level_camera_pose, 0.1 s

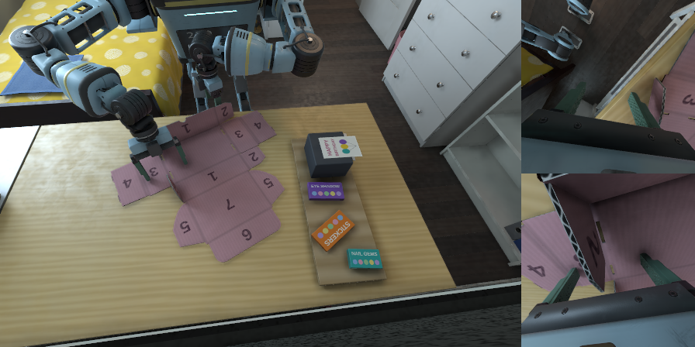R -282 635 400, 17 94 -28, 86 0 51, 109. L -162 628 688, 0 100 0, 52 -1 -85, 77. Base. Camera 653, 2 86 52, 100 -2 0
R429659350517594472586500551109 L460657422500600500552499415077 B500500500

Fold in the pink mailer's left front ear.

R429662350517595473586500551110 L466657419500600500552500414080
